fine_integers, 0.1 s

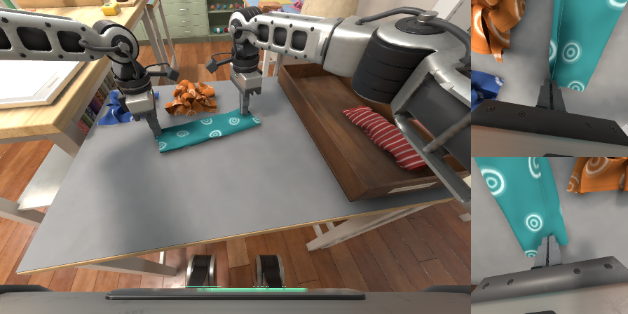R 550 -25 24, -7 -1 -100, 93 36 -7, 2. L 457 219 24, -7 -1 -100, -93 -35 7, 3. Base. Head 0 53. Camera 114 0 352, 61 0 -80, 0 -100 0
55018,-2508,2449,-17485,-25472,677,182,45749,21897,2418,25439,-17590,-738,283,0,0,0,9,9205

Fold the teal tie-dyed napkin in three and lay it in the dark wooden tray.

55318,-2407,2449,-17375,-25549,681,526,45740,21906,2416,25443,-17587,-736,582,2,7,2,5,9201
